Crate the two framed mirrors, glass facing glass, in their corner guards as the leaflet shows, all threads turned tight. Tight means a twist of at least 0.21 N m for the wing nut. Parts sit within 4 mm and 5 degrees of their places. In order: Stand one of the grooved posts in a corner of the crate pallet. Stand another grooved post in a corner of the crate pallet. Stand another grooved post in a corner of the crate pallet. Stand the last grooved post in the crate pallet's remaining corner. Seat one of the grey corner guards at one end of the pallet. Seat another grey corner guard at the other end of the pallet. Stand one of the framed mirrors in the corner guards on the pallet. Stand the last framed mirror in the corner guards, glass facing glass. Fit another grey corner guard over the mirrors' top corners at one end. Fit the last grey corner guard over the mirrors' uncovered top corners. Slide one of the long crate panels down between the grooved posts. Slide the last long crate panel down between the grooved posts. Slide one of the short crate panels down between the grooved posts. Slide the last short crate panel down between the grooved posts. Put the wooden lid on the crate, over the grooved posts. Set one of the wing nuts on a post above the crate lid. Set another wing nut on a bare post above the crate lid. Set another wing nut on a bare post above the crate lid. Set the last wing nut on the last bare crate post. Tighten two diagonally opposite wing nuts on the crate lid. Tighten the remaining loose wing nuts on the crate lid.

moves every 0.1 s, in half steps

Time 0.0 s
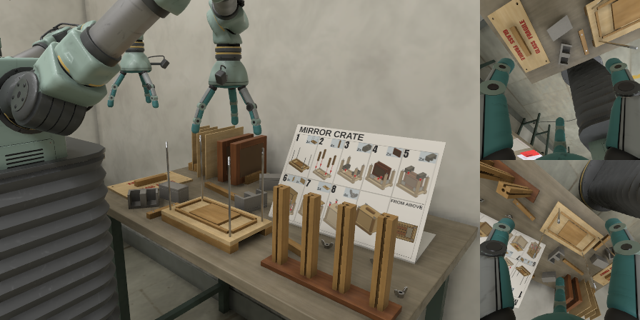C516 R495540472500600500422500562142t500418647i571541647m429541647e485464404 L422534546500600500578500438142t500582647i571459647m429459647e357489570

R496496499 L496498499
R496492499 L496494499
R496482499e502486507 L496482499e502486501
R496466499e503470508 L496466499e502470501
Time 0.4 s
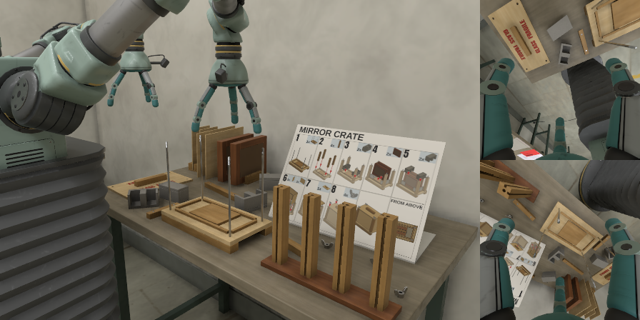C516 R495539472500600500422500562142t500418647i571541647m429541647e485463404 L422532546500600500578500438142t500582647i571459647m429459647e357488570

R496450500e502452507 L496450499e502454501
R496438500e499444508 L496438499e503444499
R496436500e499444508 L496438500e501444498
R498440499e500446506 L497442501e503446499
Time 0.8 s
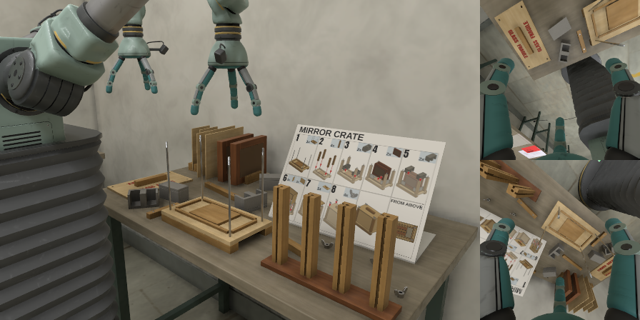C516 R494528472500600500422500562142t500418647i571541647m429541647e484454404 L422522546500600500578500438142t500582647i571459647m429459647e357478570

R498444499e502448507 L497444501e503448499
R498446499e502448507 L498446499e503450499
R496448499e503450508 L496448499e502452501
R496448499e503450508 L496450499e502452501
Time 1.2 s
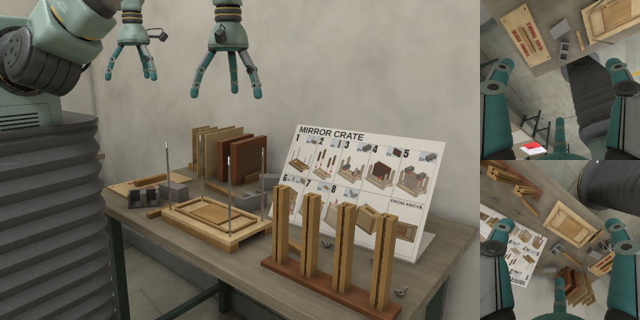C516 R495519472500600500422500562142t500418647i571541647m429541647e484445404 L422513546500600500578500438142t500582647i571459647m429459647e357469569

R496448499e503450508 L496448499e502452501
R496448500e503450508 L496448499e502452501
R496452500e505452508 L496452499e502456501
R496462499e507458509 L496464500e503464503
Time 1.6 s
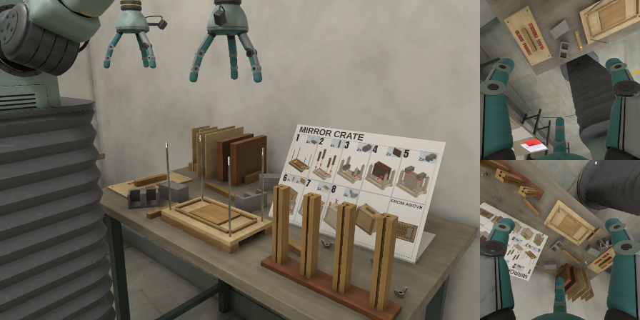C516 R495510472500600500422500562142t500418647i571541647m429541647e484436404 L422504546500600500578500438142t500582647i571459647m429459647e357460570

Le503480503
hold
hold
hold
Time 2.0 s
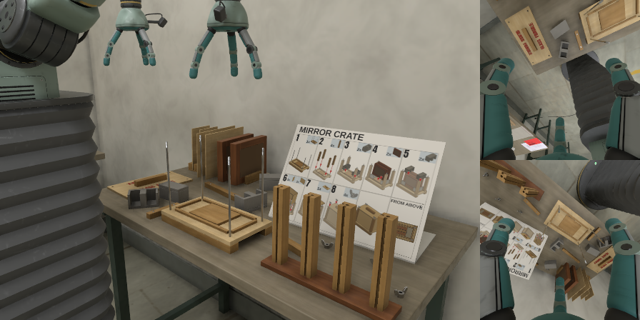C516 R495509472500600500422500562142t500418647i571541647m429541647e485433404 L422503546500600500578500437142t500582647i571459647m429459647e357458570

L496494499
R496494500
hold
R496494499
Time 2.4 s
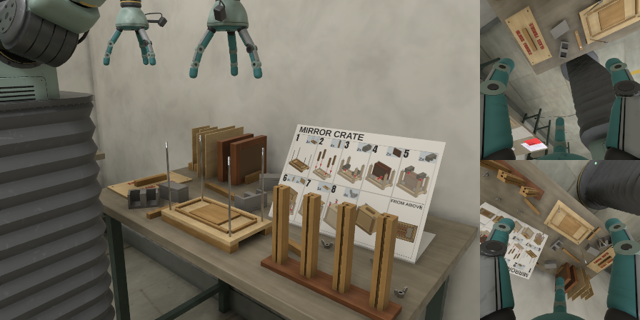C516 R495509472500600500422500562142t500418647i571541647m429541647e485433404 L422503546500600500578500438142t500582647i571459647m429459647e357458570

R500494496500502500500
R504492489501504498500
R509490482503506499500
R512486475503508499500
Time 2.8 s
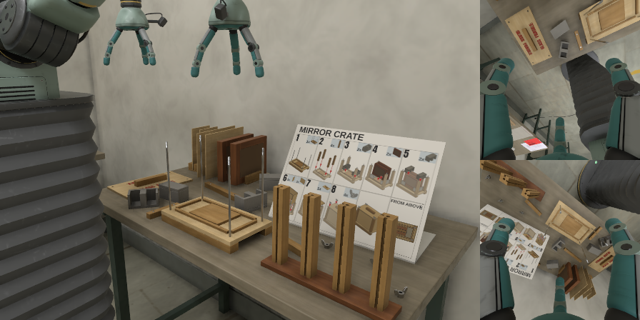C516 R496508470500600501424500564142t500418647i571541647m429541647e484433402 L422503546500600500578500438142t500582647i571459647m429459647e357458570

R515484467503510499500
R517484461503510497500
R519484456503512497500
R521484450504514500500
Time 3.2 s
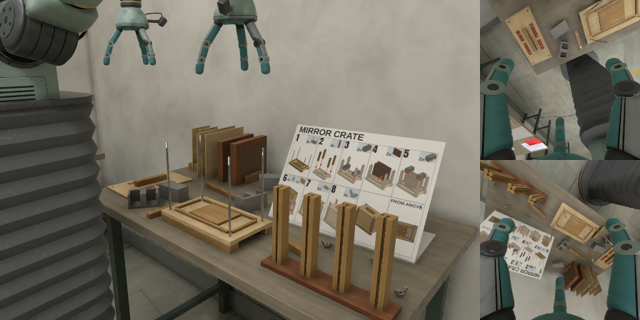C516 R500506463501600503428499569142t500418647i571541647m429541647e483435394 L422503546500600500578500438142t500582647i571459647m429459647e357458570

R522484446506516500500
R522486442506518500500
R519490439506518502500
R516494435507518503500
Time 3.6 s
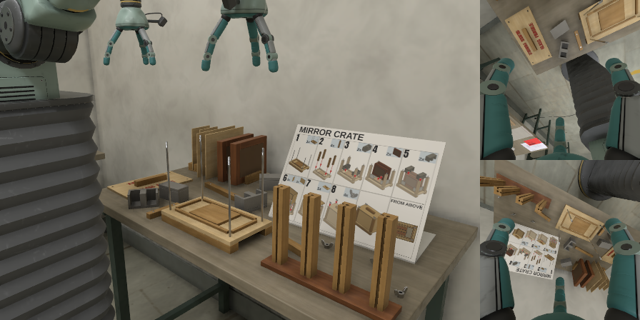C516 R504504453501600507436495577142t500418647i571541647m429541647e481439383 L422503546500600500578500438142t500582647i571459647m429459647e357458570

R513500437509518505500
R510506440509516505500
R506512445509516510500
R504518450509514510500e500560449
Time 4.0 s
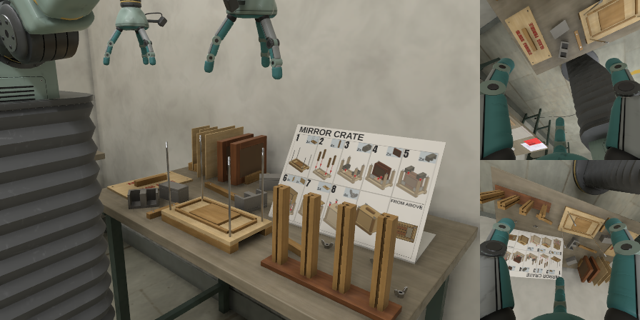C516 R506506443497599514445487582142t500418647i571541647m429541647e479447371 L422503546500600500578500438142t500582647i571459647m429459647e357458570

R501522458510512512500e504568455
R496528464510508512500e509576460
R493532474510506514500e512582468
R489534485510504514500e517584479
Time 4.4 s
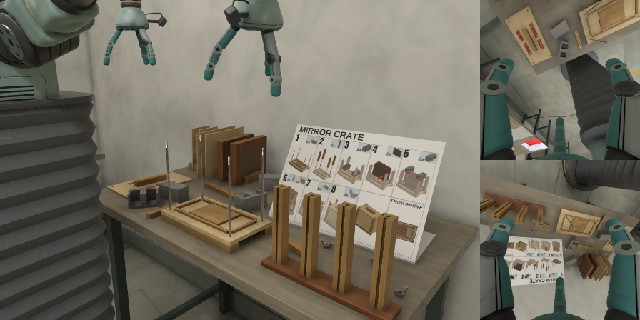C516 R506511437490597521450477584142t500418647i571541647m429541647e480461363 L422503546500600500578500438142t500582647i571459647m429459647e357458570

R486534497510500514500e521580491
R484534509510498514500e525582501
R480532518510494514500e530582511
R478530530508490514500e535578522
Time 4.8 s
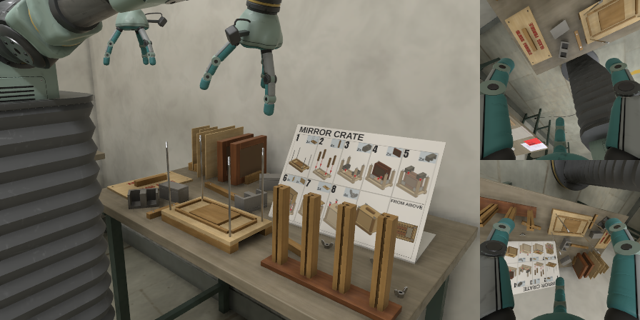C516 R504518439481594527452467581142t500418647i571541647m429541647e483475361 L422503546500600500578500438142t500582647i571459647m429459647e357458570

R477524538507486511500e542574535
R477520545505484510500e543566544
R476512551503484508500e544558553
R475506555500482504500e543546561 Le505500498
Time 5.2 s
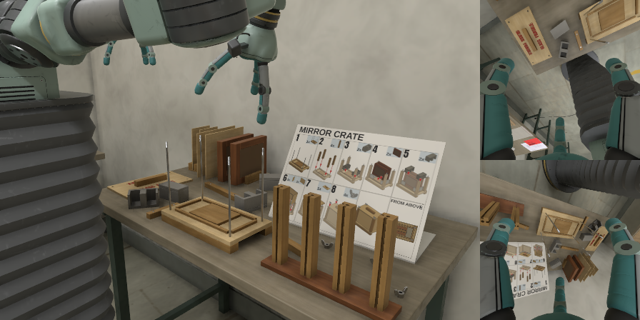C516 R500521447472592527447462575142t500418647i571541647m429541647e490486368 L422503546500600500578500438142t500582647i571459647m429459647e357458570

R475500559499482502500e547538569
R476496564498480499500e544524575 Le503500499
R475492565497480497500e544514581
R478490564494482493500e540502580
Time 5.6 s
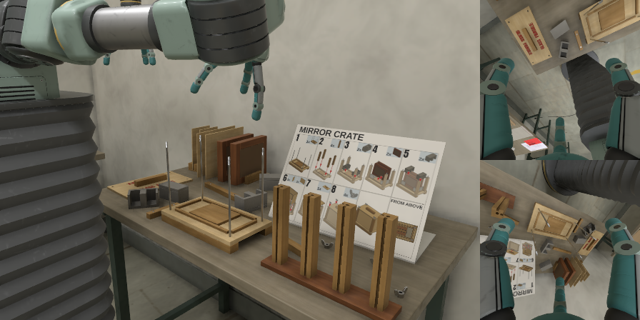C516 R497521458470593522438463569142t500418647i571541647m429541647e497491379 L422503546500600500578500438142t500582647i571459647m429459647e357457570

R478486564493484491500e535492582 Le504502500
R478484562491486490500e531480582 Le504504500
R480482559490488488500e526474578
R484478554490490486500e521466579
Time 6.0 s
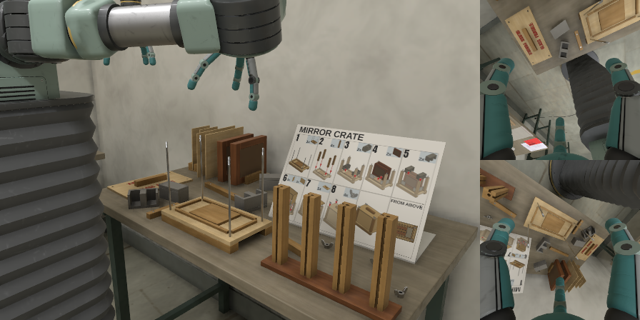C516 R494519469474595514430471565142t500418647i571541647m429541647e502488393 L422503546500600500578500438142t500582647i571459647m429459647e357458570

R485476550489490483500e517460573
R487476544490492481500e512456569
R489476541490494481500e508454563
R491476535492496482500e505458555
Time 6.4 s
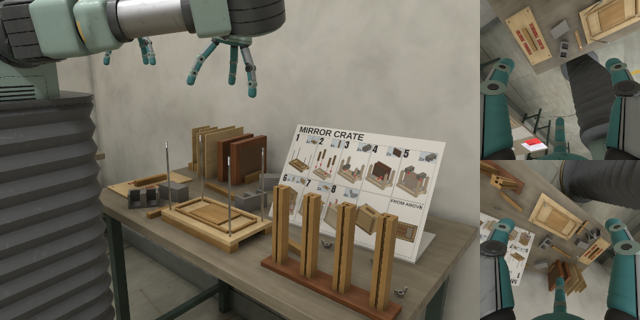C516 R492515477484598507424483563142t500418647i571541647m429541647e505481405 L422503546500600500578500438142t500582647i571459647m429459647e357457570

R493474529492496482500e502458552
R493474525492498482500e500462545
R495478519493498485500e498464540
R494480515494500487500e496466533
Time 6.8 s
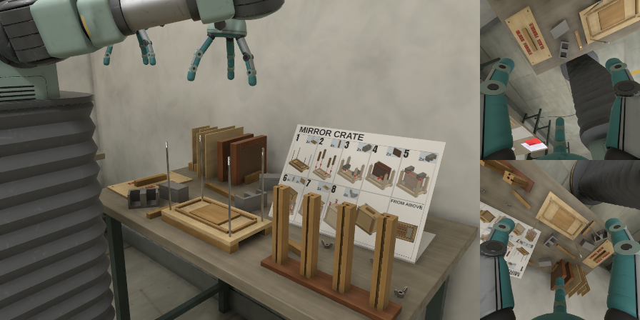C516 R492512481494600502422494563142t500418647i571541647m429541647e505474412 L422503546500600500578500438142t500582647i571459647m429459647e357458570

R496482511496500488500
R496484509497500490500
R495488507498500493500
hold
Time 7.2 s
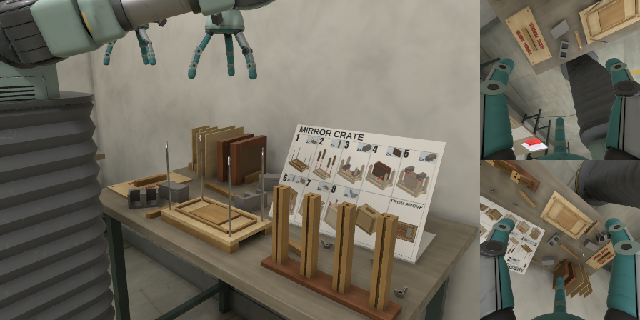C516 R492510483499600500422499563142t500418647i571541647m429541647e504470415 L422503546500600500578500438142t500582647i571459647m429459647e357458570

R497496501499500497500
hold
hold
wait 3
R492496499
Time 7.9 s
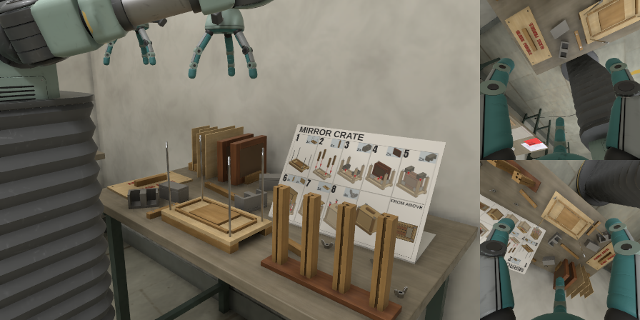C516 R493510483500600500422500563142t500418647i571541647m429541647e504469416 L422503546500600500578500438142t500582647i571459647m429459647e357458570

R492494499
R492494499
hold
hold
R509506486500506500500t500503500i497498500m503498500 L496474499t500497500i497502500m503502500
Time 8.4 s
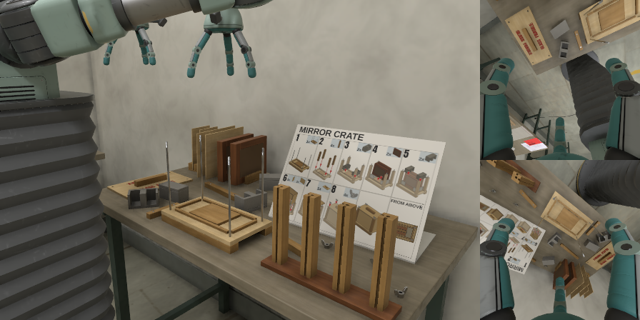C516 R492509483500600500422500563142t500418647i571541647m429541647e504469416 L422503546500600500578500438142t500582647i571459647m429459647e357458570

R523516472500516500500t500512500i490494500m510494500 L496452499t500488500i490506500m510506500
R544532451500530500500i490494500m510494500 L496440499t500488500i490506500m510506500
R560542433500540500500t500510500i491495500m509495500 L497448497t500490500i490505500m510505500
R574554417500550500500t500507499i491495499m509495499 L497466497t500493500i491505500m509505500
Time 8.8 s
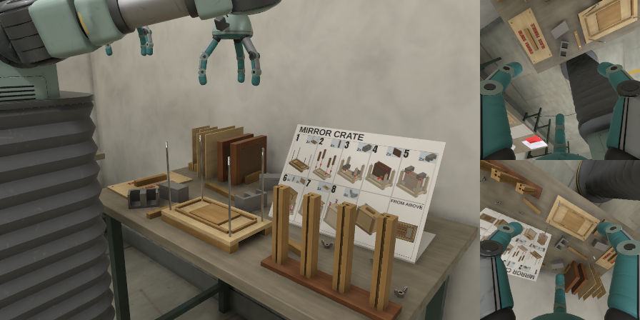C516 R499514476500600500432500574123t500430647i560535647m440535647e504473408 L422494546500600500578500438123t500570647i560465647m440465647e357452568

R584560408500556500500t500506500i491495500m509495500 Lt500494500i490506500m510506500
R589564406500558500500t500505500i491495500m510495500 Lt500495500i490506500m510506500
R589564406500558500500t500506500i490494500m510494500 Lt500494500i491506500m509506500
R589564406499558497500t500507500i490494500m510494500 Lt500493500i490506500m510506500
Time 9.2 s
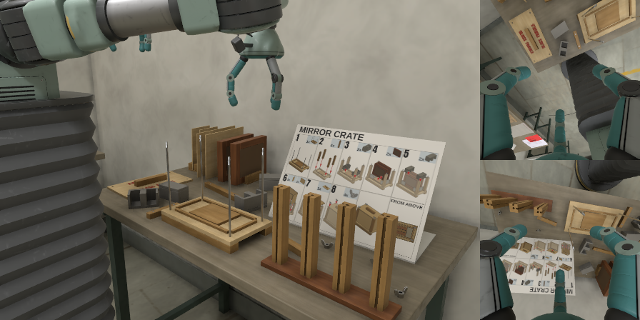C516 R515526459499600500461499592102t500437647i550529647m451529647e502482392 L422493545500600500578500438101t500563647i549472647m451472647e357450567

R588562403499560497500t500508500i490494500m510494500 Lt500492500i490506500m510506500
R588562403499560497500t500508500i490494500m510494500 Lt500492500i490506500m510506500
R588562403501560498500t500508500i490494500m510494500 Lt500492500i490506500m510506500
R590564404501560498500t500508500i490494500m510494500 Lt500492500i489506500m511506500
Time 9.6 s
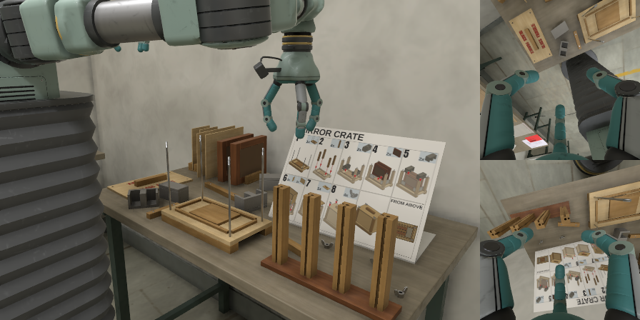C516 R531538442499600500497500600077t500447647i538522647m462522647e497487381 L422493546500600500578500438077t500553647i538478647m462479647e357450567

R590564404498558499500t500508500i489494500m511494500 Lt500492500i489506500m511506500
R589564406498558499500t500512500i490494500m510494500 Lt500489500i489506500m511506500
R587562405498558499500t500512500i495497500m505497500 Lt500488500i490505500m510505500
R587562405499560497500t500512500i496498500m504498500 Lt500488500i495503500m505503500
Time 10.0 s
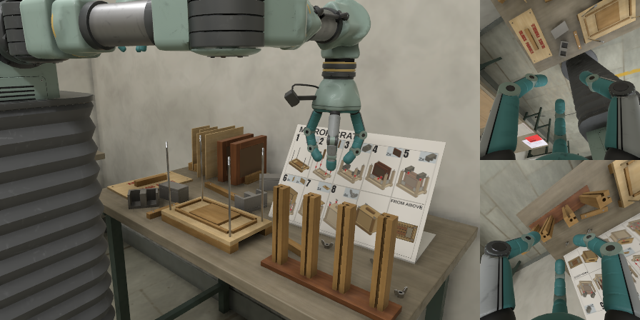C516 R548550425499600500533501594052t500460647i527515647m473515647e496490378 L422493546500600500578500438050t500541647i525485647m475485647e357450567

R587560407499558497500t500509500i499500500m501499500 Lt500487500i496502500m504502500
R577554416501552498500t500508498i488493496m512493496e519510535 Lt500493499i498501499m502501499
R566546429501544498500t500503500i499500500m501500500e520508542 Lt500491497i487507495m513507495
R547530449499532497500t500508498i491495497m509495497 Lt500496500i499501500m501501500
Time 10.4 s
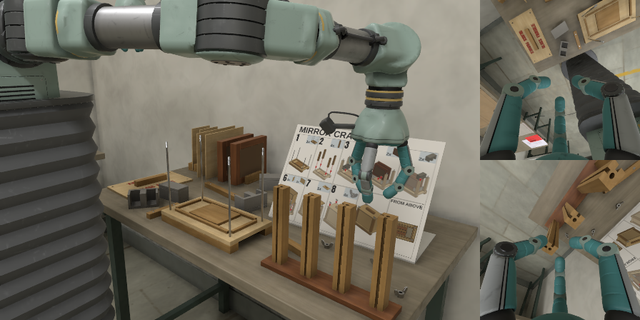C516 R562560410499600500562501579035t500470646i520512645m480512645e498492382 L422492545500600500578500438034t500529646i520488646m480488646e357450567

R530518466499522497500t500501501i505503502m495503502 Lt500493498i492505497m508505497
R513506483i504502501m496502501 Lt500484494i484509491m516509491
Lt500500501i504498501m496497501
hold
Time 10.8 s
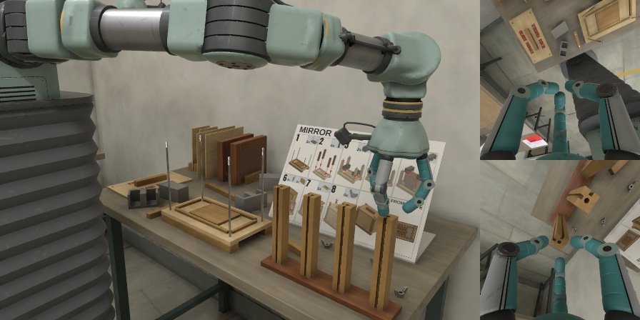C516 R567563406499600500569501572040t500471647i524514646m476514646e500493385 L422493546500600500578500438007t500516642i508495641m492495641e356450567

R496496499
hold
Li503498501m497499501
hold
hold
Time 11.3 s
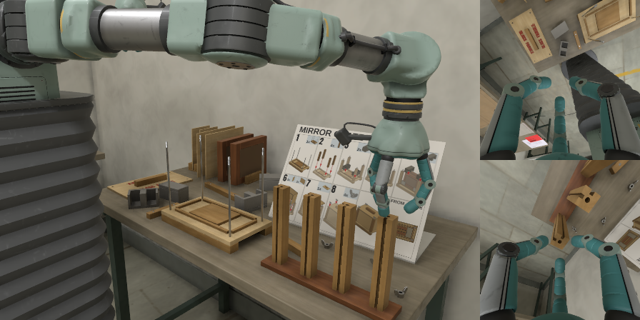C516 R567563405499600500569500572041t500471647i525514647m475514647e500493385 L422493546500600500578500438034t500525647i521488646m479488646e357450567

L494496500
R495494502 L492496499
hold
hold
hold
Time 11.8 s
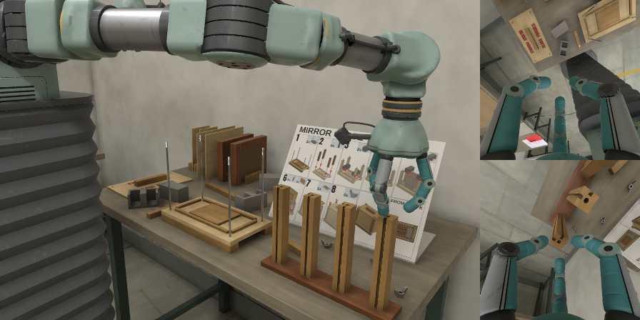C516 R567563406500600500569500572041t500471647i525514647m475514647e500493385 L421492546500600500578500438034t500525647i522487647m478488647e356450567

R496516500
R493538502
R493558502
R494562500
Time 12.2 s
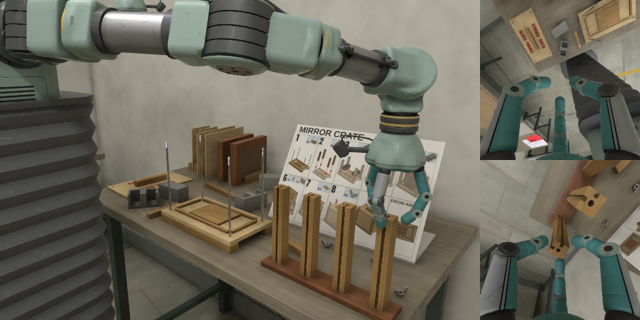C516 R566570406499600500569501572041t500471647i525514647m475514647e500495386 L421492546500600500578500438034t500525647i522487647m478488647e356450567

R496556500
R496542500
R496524500
hold
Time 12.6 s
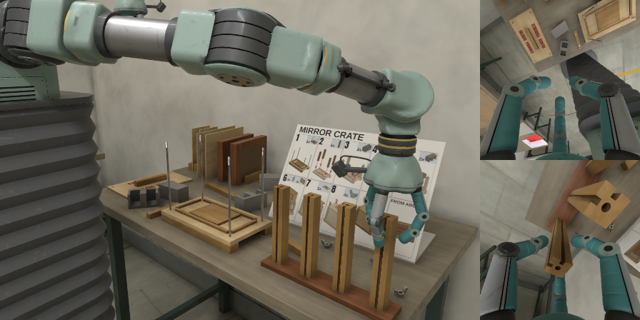C516 R566578406499600500569501572041t500471647i525514647m475514647e501498389 L422492546500600500578500438034t500525647i522487647m478488647e356450567

R496498500
hold
hold
Rt500505500i496498500m504498500
hold
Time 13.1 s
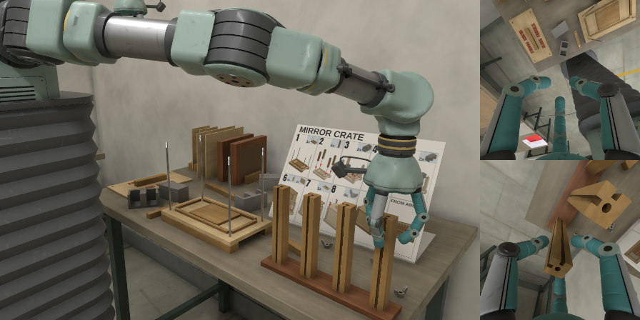C516 R566578406500600500569500572038t500473647i524514647m477513647e501499389 L421492546500600500578500438034t500525647i522487647m478488647e356450567

Rt500505500i496498500m504498500
Rt500505500i496497500m504497500
Rt500501500i499499500m501499500
Rt500506498i492496497m508496497
Rt500513494i484491492m516491492
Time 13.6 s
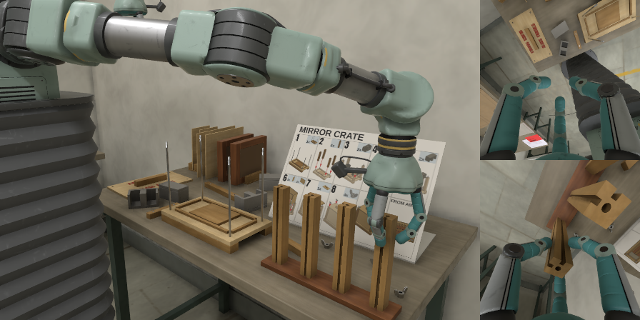C516 R566578406500600500569500572029t500478647i520511647m480511647e501498389 L421492546500600500578500438034t500525647i522487647m478488647e356450567

Rt500520491i476486486m524487486
R496484500t500518491
R496462500t500514493i477489487
R496432499500498500500t500511494i478491488m522490488
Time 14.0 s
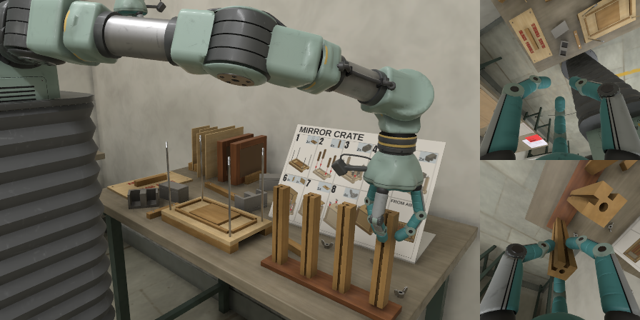C516 R566576406499600500569500572021t500484644i518508645m482509645e500498388 L422492546500600500578500438034t500525647i522487647m478488647e356450567

R496406499500492500500t500510495i479492489m521491489
R496382499500484500500i480493489m520492489
R496360500500476500500t500509496i480493490
R494346500500470500500m520492490
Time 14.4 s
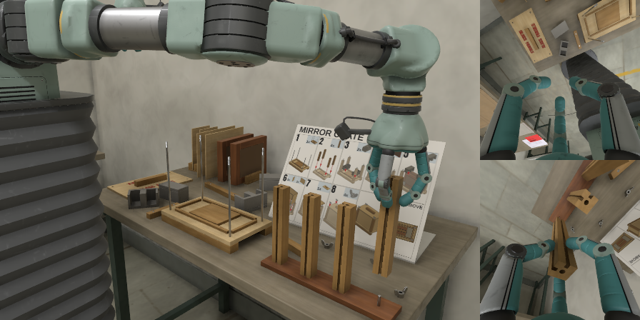C516 R567558406500600500563500578022t500483644i518509645m482509645e499491384 L421492545500600500578500438034t500525647i522487647m478488647e356450567

R496338500500468500500
R491340507500464500500i480494490m520493490
R482342519500462500500t500509496i481495491
R462362543500458500500t500508496m519494491
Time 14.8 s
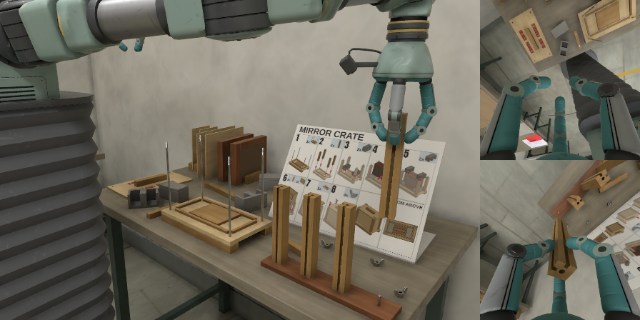C516 R566530407500600501545499589022t500483645i518509645m482509645e499483385 L421492546500600500578500438034t500525647i522487647m478488647e356450567

R437394575497458501500i481496491
R416434603497458501500m518495491
R405466620497462501500
R401488625499464502500t500507497m520494490
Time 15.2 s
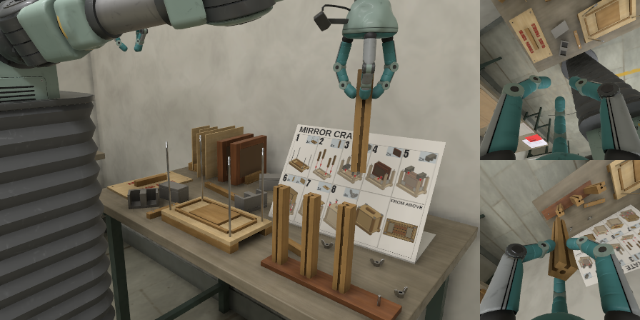C516 R554516423500600500521500598022t500484644i518510645m481509646e498478384 L421492546500600500578500438034t500525647i522487647m478488647e356450567

R399496626499466502500i480494490m521494489e510492525
R399498626501466503500t500508497m522494489
R396498627502466501500
R396498627502464501500t500507496i480495490m521495490
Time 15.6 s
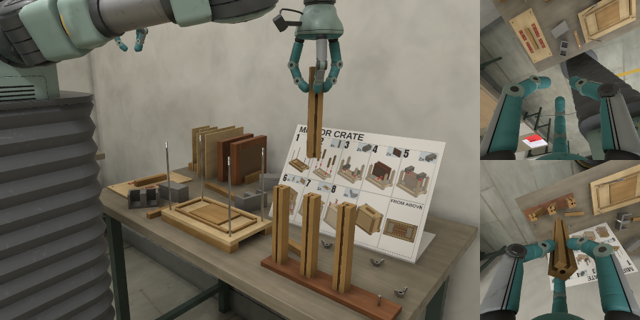C516 R537515445500600499501501600022t500484645i518510645m482510646e500477388 L422492546500600500578500438034t500525647i522487647m478488647e356450567

R395498629501464503500t500506497i481495491m520495491
R398498628501466503500t500504498i482496492m518496492
R398500628501466503500m519495491
R399498626502466501500t500505498i480495491m520494490
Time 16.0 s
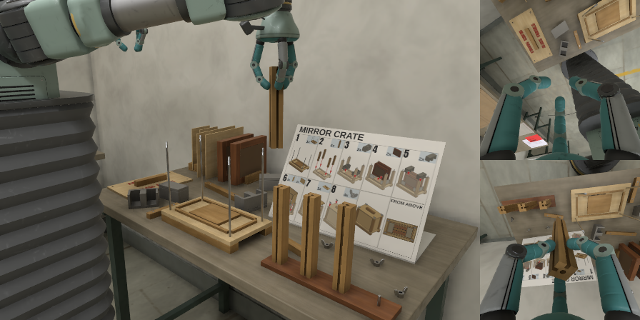C516 R519515468500600499480501598022t500484645i518510646m482510646e504475402 L421492546500600500578500438034t500525647i522487647m478488647e356450567

R399498626502464501500i481496491m520495491
R399496626500466500500m519495491e506482620
R399496626499466502500t500504498m519496491
R399496626499466502500i482496491
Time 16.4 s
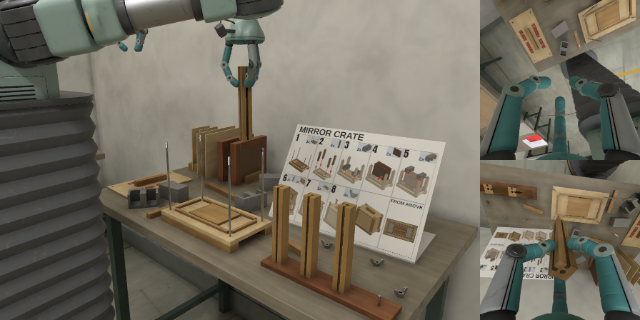C516 R502516490500600499459501591022t500484645i518510646m482510646e505472422 L422492546500600500578500438034t500525647i522487647m478488647e356450567

R399498624502466501500
R399498624502466501500
R399496624502466501500i479495490m521495490
R401496621502466501500t500505498i478495489m523494488
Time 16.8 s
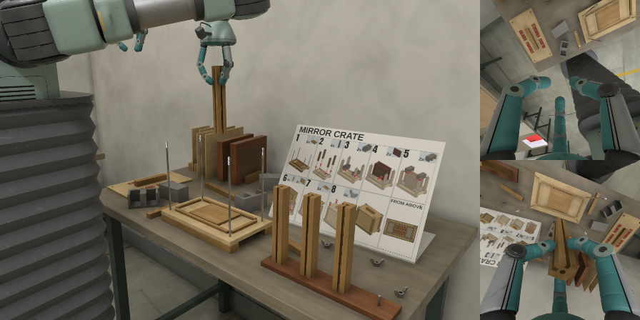C516 R485516513500600499441501581023t500483645i518510645m482510646e501470446 L421492546500600500578500438034t500525647i522487647m478488647e356450567

R407496615502468501500
R425504591502474501500i479496490m521495490
R449518562500482500500
R472522530t500504498
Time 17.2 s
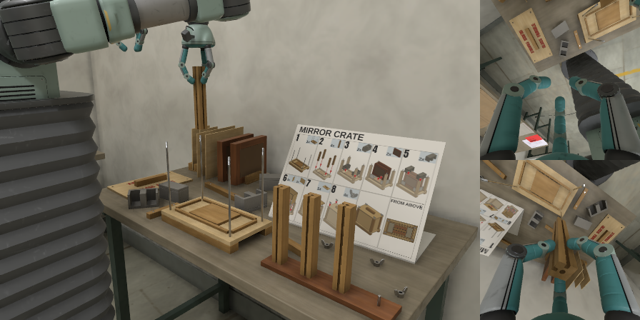C516 R471517530500600499428501570022t500484645i518510645m482510646e493470465 L421492546500600500578500438034t500525647i522487647m478488647e356450567

R488514510m521496490
hold
R499498497
hold
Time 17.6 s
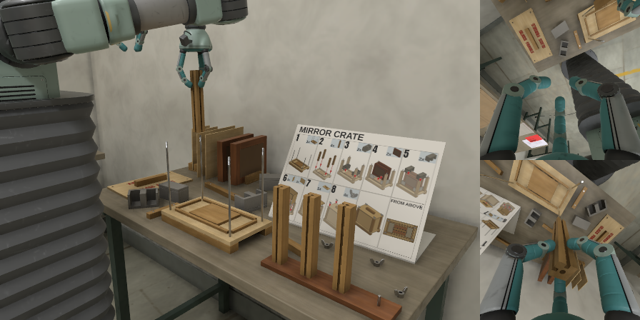C516 R470519532500600499427501569022t500484645i518510645m482510646e492471467 L421492546500600500578500438034t500525647i522487647m478488647e356450567

R499498497m522495489
hold
hold
R500498496
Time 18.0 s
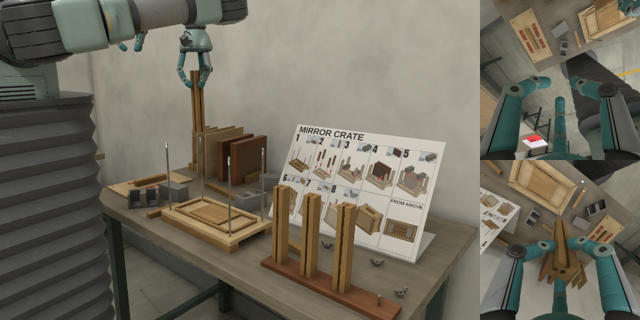C516 R470519532500600499427500569022t500484645i518510645m482510646e492471467 L421492546500600500578500438034t500525647i522487647m478488647e356450567

Rt500503499i478496490
R500498496m522496489
Ri478497490
R499498497
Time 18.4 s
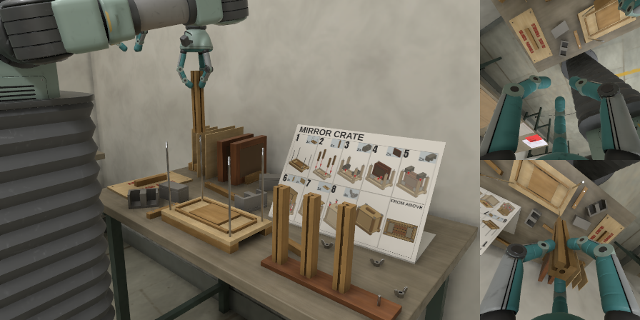C516 R470519532500600499427500569023t500483645i518510645m482510646e493471466 L421492546500600500578500438034t500525647i522487647m478488647e356450567

Ri479497490
Rt500502499i480497491m521496490
R500498500
R501498503
R501502503
R500506500
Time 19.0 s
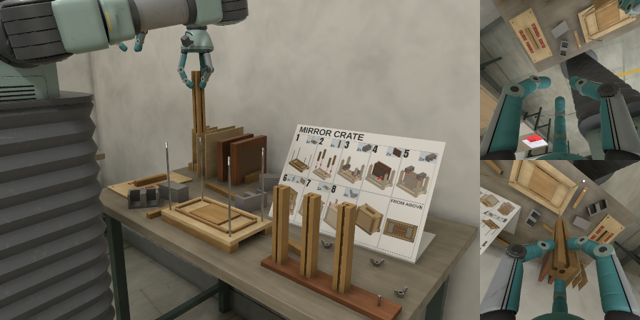C516 R471519532500600499427500569023t500483645i518510645m482510646e492471467 L421492546500600500578500438034t500525647i522487647m478488647e356450567

R499510497
R499510497
R497510497
R497510497
